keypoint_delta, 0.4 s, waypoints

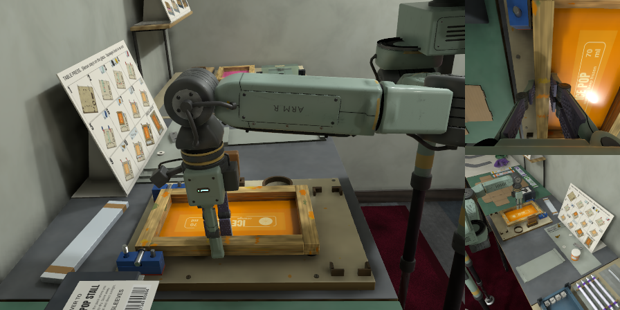R -52 399 532, 5 100 0, 7 -1 100, 24. Base. Camera 454, -3 42 91, 100 7 0

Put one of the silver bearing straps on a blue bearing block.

R500500501497500487499501509 B500500500
